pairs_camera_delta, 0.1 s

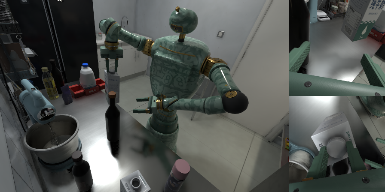R -183 -148 742, -13 83 55, 93 -10 36, 35. L -44 54 778, -98 5 20, 14 -55 83, 96. Base. Camera 655, 11 -82 -56

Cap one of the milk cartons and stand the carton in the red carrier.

R: position x=+1 y=-2 z=-2 rotation rx=+0.0 ry=+0.0 rz=+0.1 grip=-10 | L: position x=+0 y=+0 z=+0 | base forward=+1 left=-4 turn_left=-0.3
